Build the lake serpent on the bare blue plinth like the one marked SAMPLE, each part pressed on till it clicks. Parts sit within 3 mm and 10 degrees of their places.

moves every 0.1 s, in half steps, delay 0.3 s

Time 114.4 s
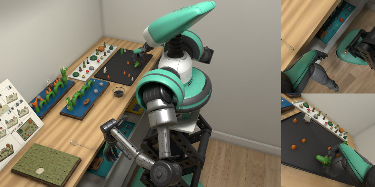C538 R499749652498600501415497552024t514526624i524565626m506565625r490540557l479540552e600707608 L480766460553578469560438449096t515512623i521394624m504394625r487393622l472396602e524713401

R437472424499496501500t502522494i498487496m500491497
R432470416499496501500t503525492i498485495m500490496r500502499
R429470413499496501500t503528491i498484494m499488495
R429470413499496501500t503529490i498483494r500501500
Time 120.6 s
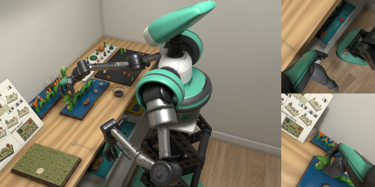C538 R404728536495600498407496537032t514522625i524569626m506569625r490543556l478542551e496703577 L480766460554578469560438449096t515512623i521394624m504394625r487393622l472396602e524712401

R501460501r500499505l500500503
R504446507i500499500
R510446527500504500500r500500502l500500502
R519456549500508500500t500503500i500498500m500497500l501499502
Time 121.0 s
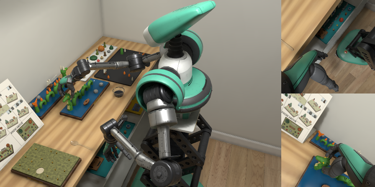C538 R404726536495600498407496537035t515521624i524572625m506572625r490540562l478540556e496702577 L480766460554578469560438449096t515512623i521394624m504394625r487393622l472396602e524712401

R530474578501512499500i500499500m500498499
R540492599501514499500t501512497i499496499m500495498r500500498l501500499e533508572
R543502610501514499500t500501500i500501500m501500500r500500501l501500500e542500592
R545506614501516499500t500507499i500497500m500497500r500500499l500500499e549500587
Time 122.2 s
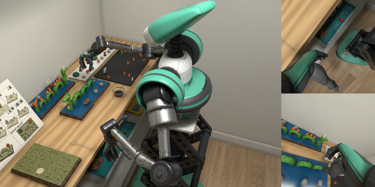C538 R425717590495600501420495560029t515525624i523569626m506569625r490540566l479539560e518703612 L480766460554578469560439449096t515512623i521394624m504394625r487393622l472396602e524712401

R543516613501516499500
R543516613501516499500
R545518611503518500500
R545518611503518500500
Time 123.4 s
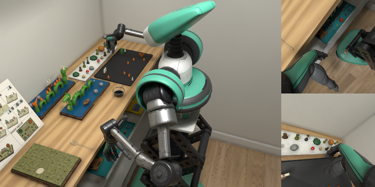C538 R454729664496600504447495585029t515525624i523568626m506569625r490540566l479539560e553697629 L480766460554578469560439449096t515512623i521394624m504394625r487393622l472396602e524712401

R536526595503514500500
R529526576503510500500
R519522549503508500500
R510516524
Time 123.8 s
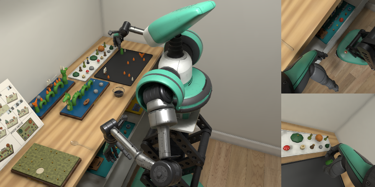C538 R464735688498600504457495590029t515525624i523568626m506569625r490540566l479539560e554695630 L480766460553578469560439449096t515512623i521394624m504394625r487393622l472396602e524712401

R501508507
hold
hold
R500498500
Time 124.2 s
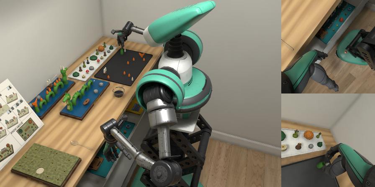C538 R469740700498600505463494593029t515525624i523568626m506569625r490540566l479539560e552696629 L480766460553578469560438449096t515512623i521394624m504394625r487393622l472396602e524712401

hold
hold
hold
R500498500
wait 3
R500504500
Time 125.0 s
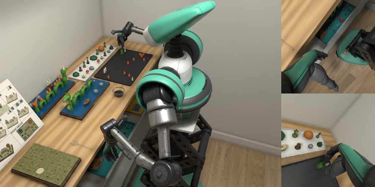C538 R469740700498600506463494593029t515525624i523568626m506569625r490540566l479539560e552696629 L480766460553578469560438449096t515512623i521394624m504394625r487393622l472396602e524712401

R503510500500502500500
R503522500
R503528500497502500500
R503530500
R500528500500500500500
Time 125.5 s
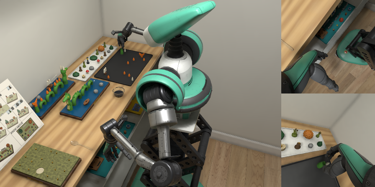C538 R469741700498600506463494593029t515525624i523568626m506569625r490540566l479539560e552696629 L480766460553578469560438449096t515512623i521394624m504394625r487393622l472396602e524712401

R500522500
R500512500
hold
hold
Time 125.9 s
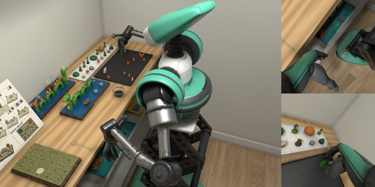C538 R469747700498600505464495593029t515525624i523568626m506569625r490540566l479539560e551698628 L480766460553578469560438449096t515512623i521394624m504394625r487393622l472396602e524712401

Rt500502500i500496499m500498500
Rt500504500i500493499m500496500
Rm500496500
Rt500504500i500496500m500496500
Rt500503500i500497500m500496500
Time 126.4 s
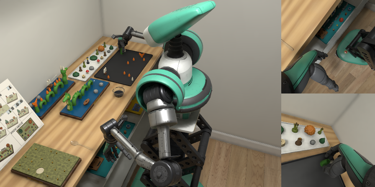C538 R469749700498600505464495593028t515525624i523567626m506568625r490540566l479539560e551699628 L480766460553578469560438449096t515512623i521394624m504394625r487393622l472396602e524712401

Rt500503500i500496500m500496500
Rt500503500i500496500m500496500
Rt500499500i500501500m500496500
Rm500495500
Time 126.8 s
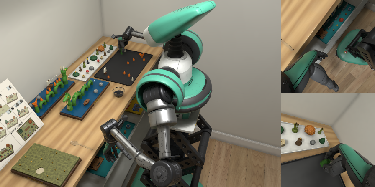C538 R469749700498600505464495593017t515530624i524561625m506563625r490540566l479539560e551699628 L480766460553578469560438449096t515512623i521394624m504394625r487393622l472396602e524712401

Rm500495500
Rt500504499i500498499m500500499
R500496500t501510498i499495499m500499499r500500498l500500498
R500492500t501511497m500498498r500500497
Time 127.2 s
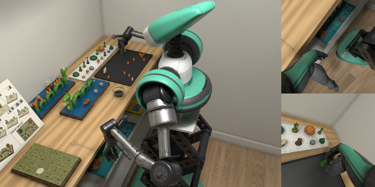C538 R469749700498600505464495593015t515529624i524561625m506558625r490540566l479539560e551699628 L480766460553578469560438449096t515512623i521394624m504394625r487393622l472396602e524712401

R500488500i499495499m500496498r500500497l501500497
R501484499t501510497i499494498m500495497r500500497
R500482500t501512497i499492497m500494497r500500497l501501497
R500484500r500500497e503488506
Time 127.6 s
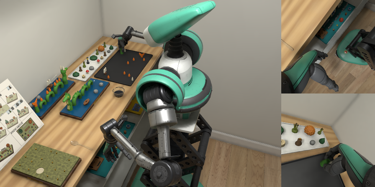C538 R469748700498600505464495593012t515532624i523560625m506558625r490540564l479539558e551699628 L480766460554578469560438449096t515512623i521394624m504394625r487393622l472396602e524712401

R500490500t501513497r500500497l500500498
Rt501514496r500501497l500500498
Rl500500498
Rm499493497r500501498l500501498
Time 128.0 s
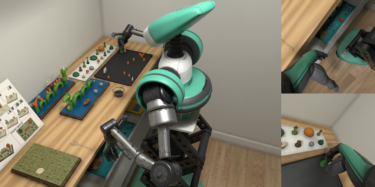C538 R469745700498600505464495593012t515532624i524559625m507557625r490540561l479540555e552697629 L480766460553578469560438449096t515512623i521394624m504394625r487393622l472396602e524712401

R500498497t501515495
R494496486500494500500i498492497r499501499l500501499
R487490470500488500500l500501499
R478484445500478500500t501515495r500501499
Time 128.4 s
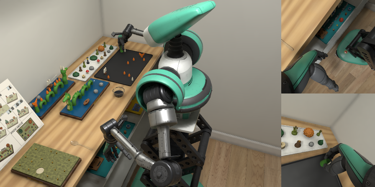C538 R469744700498600505464495593011t515532624i524559625m506557625r490541558l479540552e552697629 L480766460553578469560438449096t515512623i521394624m504394625r487393622l472396602e524712401

R470478422500468500500i499491497r500501499
R463474404500460500500t501517495i499490497m500493497r500501499
R457472393499456501500t501517494m500492496
R455474389499456501500t501518494i498489496m500491496
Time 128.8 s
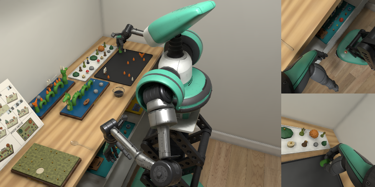C538 R466742693498600505455494589011t515532624i523559625m506557625r490542556l478542551e555696629 L480766460554578468560438449096t515512623i521394624m504394625r487393622l472396602e524712401

R455476389499454501500
R453476389499454501500
R453476389499454501500
R454478387497454500500e477504497
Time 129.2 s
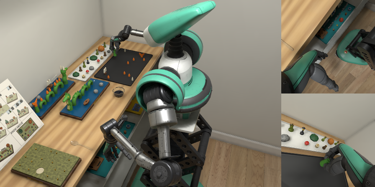C538 R457737671496600504430494571010t515533624i524559625m506557625r490543556l478542551e559695630 L480766460554578469560438449096t515512623i521394624m504394625r487393622l472396602e524712401

R455482389497454500500
R454488390499454501500
R453496389499454501500
R454504387499454501500
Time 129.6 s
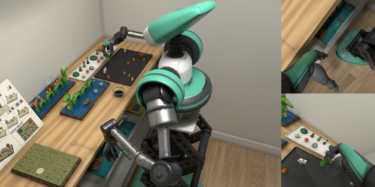C538 R447732647494600502410494543010t515533624i524559625m507557625r490543556l478542551e556697629 L480766460553578468560438449096t515512623i521394624m504394625r487393622l472396602e524712401

R455508391499454501500
R460512404499460501500
R467514420499468501500t503518494
R478512445499478501500
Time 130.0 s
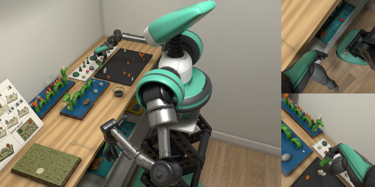C538 R438731625494600500401494514010t514533624i524559625m507557625r490543556l478542551e547701626 L480766460553578468560438449096t515512623i521394624m504394625r487393622l472396602e524712401

R488508469497486500500
R496504487
hold
R500500500
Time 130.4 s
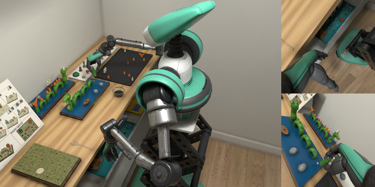C538 R430734604494600498401494485010t515533624i524559625m507557625r490543556l478542551e538705622 L480766460553578469560438449096t515512623i521394624m504394625r487393622l472396602e524712401

hold
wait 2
R500506500503500503500
R500514500506498506500
R501524501
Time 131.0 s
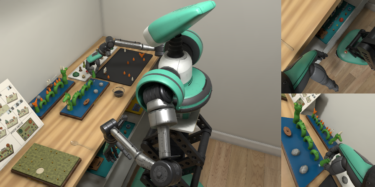C538 R429735603494600497402493482010t515533624i524559625m507557625r490543556l478542551e537705621 L480766460553578469560438449096t515512623i521394624m504394625r487393622l472396602e524712401

R501530501503500503500
R500528500501500501500
R500522500
R500518500
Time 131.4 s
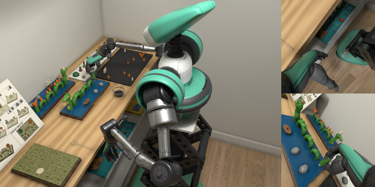C538 R429738603492600499402492481010t515533624i524559625m507557625r490543556l478542551e539706621 L480766460554578469560438449096t515512623i521394624m504394625r487393622l472396602e524712401

R500514500
R500510500
R500510500
hold
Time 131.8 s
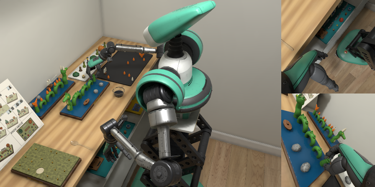C538 R429743603491600500402491481010t515532624i524559625m507557625r490543556l478542551e540708620 L480766460553578469560438449096t515512623i521394624m504394625r487393622l472396602e524712401

R500510500
hold
hold
R500502500
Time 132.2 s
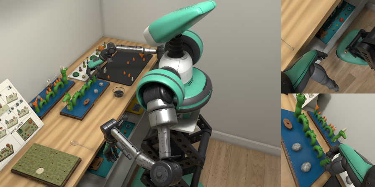C538 R429744603490600500402491481010t515532624i524558625m507557625r490543556l478542551e540708620 L480766460553578469560439449096t515512623i521394624m504394625r487393622l472396602e524712401

R500496500
R500494500
R500492500
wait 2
R500496500t502514496i498491497m499494498
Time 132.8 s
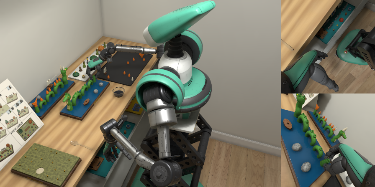C538 R429744603491600500402491481010t515532624i524559625m507557625r490543556l478542551e540708620 L480766460554578469560438449096t515512623i521394624m504394625r487393622l472396602e524712401

R500498500t501505499i499497499m500498499
Rt500499500i500501500m500501500
Ri500501500m500502500
Rt500499500i500502500m500502500
Rt500498500i500502500m500503500
Rt500497500i500503500m500504500
hold
R500496500t500500499i500502500m500504500r500500503l500498504
R500488500t500501500i499502500r500499504l500499503
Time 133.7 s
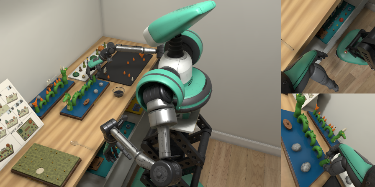C538 R429743603491600500402491481017t515529624i525562625m506560625r490543556l478542551e540708620 L480766460553578469560438449096t515512623i521394624m504394625r487393622l472396602e524712401

R501472501r500498507l501498506
R503454503500502500500m500501500r500499504
R511446511500508500500m500501500r500500503l500500503
R526448525501516499500t500501500m500499500r500499504l500500503
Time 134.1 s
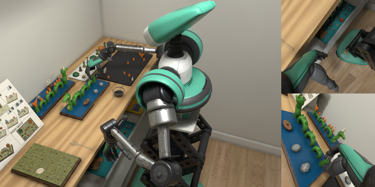C538 R429742603491600500402491481021t515528624i524565625m506564625r490542559l478540554e540708620 L480766460554578469560438449096t515512623i521394624m504394625r487393622l472396602e524712401

R543460548501528499500t500503500i500499500r500499503
R560478565499542499500t501510498i499495499m500496499r500500501l501500500e564472529
R573492577499550499500t500502500i500499500m500499500r500500501l501500500
R575498583499552499500t500508498i500496499m500496499r500500499l500500499
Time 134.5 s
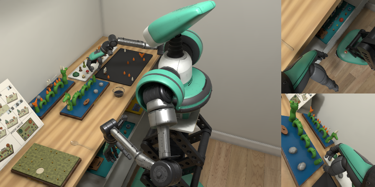C538 R433730607491600501401491490021t515529624i524565625m506564625r490540565l478539559e541704623 L480766460554578469560438449096t515512623i521394624m504394625r487393622l472396602e524712401

R577500584499552499500t499497501i501500501m500500501r500500501l500500501
R577504584500552500500
R575506583501554499500
R575508583500554497500m500501500
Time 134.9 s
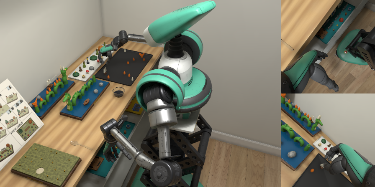C538 R449729625492600503404491528010t515536623i524561625m506561624r490540565l479539559e557698629 L480766460554578469560439449096t515512623i521394624m504394625r487393622l472396602e524712401

R577512584499554499500t500499500
R577514584499554499500
R577514584500552497500
R574516584500552497500
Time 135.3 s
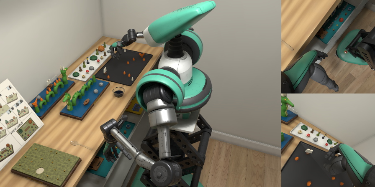C538 R465730643493600506423491563015t515532624i524562626m506562625r490540566l479539560e572686632 L480766460554578469560438449096t515512623i521394624m504394625r487393622l472396602e524712401

R574518584500554500500
R577522584500554500500
R575522583499552499500
R574526582499552499500
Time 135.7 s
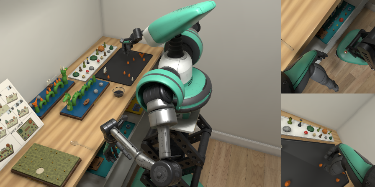C538 R482734662496600507454492588016t515531624i524562626m506562625r490540566l479539560e579668632 L480766460554578469560439449096t515512623i521394624m504394625r487393622l472396602e524712401

R567528575501548499500
R556528560501538499500
R538524541501526499500
R521518521501516499500
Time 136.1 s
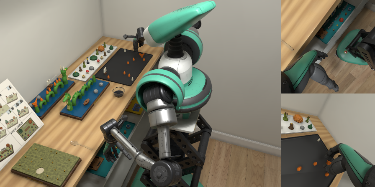C538 R499739680499600507492492599016t515531624i524562626m506562625r490540566l479539560e579661632 L480766460553578469560439449096t515512623i521394624m504394625r487393622l472396602e524712401

R509510508
hold
R500500500
hold
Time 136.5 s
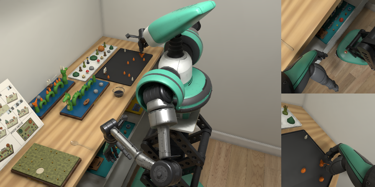C538 R506744688501600508509492599016t515531624i524562626m506562625r490540566l479539560e579666632 L480766460553578469560438449096t515512623i521394624m504394625r487393622l472396602e524712401

R500500500
R500504500
R501510501
R501518501499502499500
R504528501
R501528501
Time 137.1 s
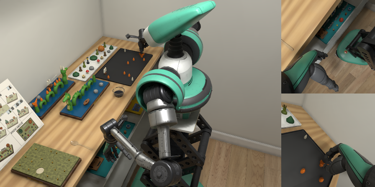C538 R506744688501600508509492599016t515531624i524562626m506562625r490540566l479539560e579667632 L480766460553578469560438449096t515512623i521394624m504394625r487393622l472396602e524712401

R500520500
R500508500
hold
hold
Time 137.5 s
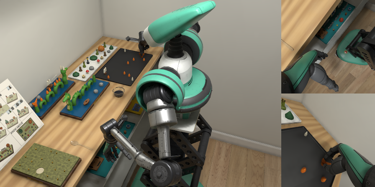C538 R507750688502600507510492599016t515531624i524562626m506562625r490540566l479539560e579671632 L480766460553578469560438449096t515512623i521394624m504394625r487393622l472396602e524712401

Rt500504500i500495500m500496500
Rt500505500i500493500m500495500
Rt500505500i499493499m500495500
Rt500505500i499493499m500495500
Rt500505500i500494500m500495500
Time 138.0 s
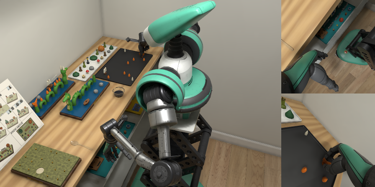C538 R507751688502600508510492599016t515532624i524562626m506562625r490540566l479539560e579672632 L480766460553578469560439449096t515512623i521394624m504394625r487393622l472396602e524712401

Rt500505500i500496500m500494500
Rt501505498i499498498m500498498r500500499l500500499
Rt502513495i498495497m499495497r500500497l500500497
Rt503520491i498492495m499492495
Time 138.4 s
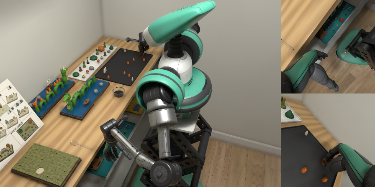C538 R507751688502600508510492599002t515537625i524553626m507555626r490540566l479539560e579672632 L480766460553578469560438449096t515512623i521394624m504394625r487393622l472396602e524712401

Rt503520492i498490496r500500497l501500497
Rm499490495r500500497
Rt502519493r500500497l501501498
Rr500500497l501501498
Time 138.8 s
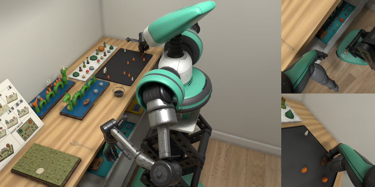C538 R507751688502600508510492599000t515540624i524553625m506554625r490540564l479539558e579672632 L480766460553578469560438449096t515512623i521394624m504394625r487393622l472396602e524712401

R500496500r500500497l500500498
R500492500i496490495l500500498
R500486500r500501497l500500498
R500484500
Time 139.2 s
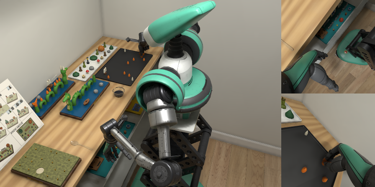C538 R507751688502600508510492599000t515539624i525552625m506554625r490540561l479540555e579672632 L480766460553578469560438449096t515512623i521394624m504394625r487393622l472396602e524712401

R500482500
R500484500i499489496m500491496r499501499l500501499
R500490500
hold
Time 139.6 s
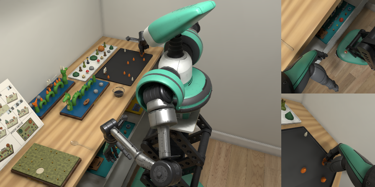C538 R507749688502600508510492599000t514540624i522553625m506554625r491541558l479540552e579670632 L480766460553578469560438449096t515512623i521394624m504394625r487393622l472396602e524712401

Rm499491495r500502499l500501499
hold
R497498497
R490494487500496500500
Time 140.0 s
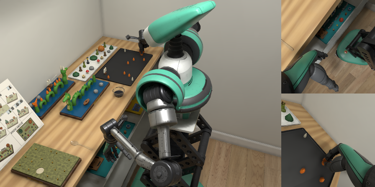C538 R507746688502600508510492599000t515540624i524552625m507554626r490542556l478541551e579668632 L480766460553578469560438449096t515512623i521394624m504394625r487393622l472396602e524712401

R479490476500490500500
R462482456501482499500
R444476437501474499500
R433472425500470500500
